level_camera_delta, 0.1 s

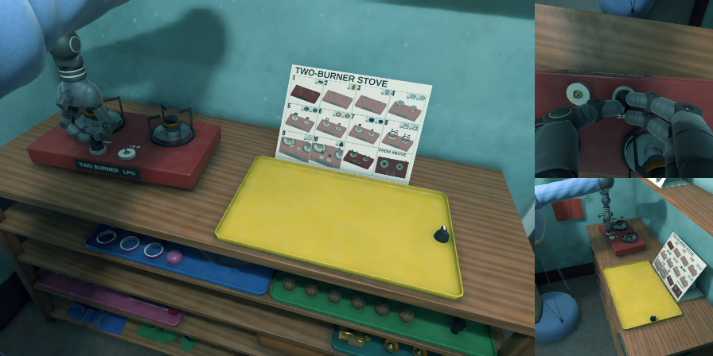R -460 561 870, 4 100 -2, -98 5 20, 5, tips 0 -15 159, 15 12 160, -15 12 160. Base. Camera 677, 3 61 79, 100 -5 0

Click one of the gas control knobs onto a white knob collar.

R502506500500500500495t500514491i500489495m500489495 B500500500
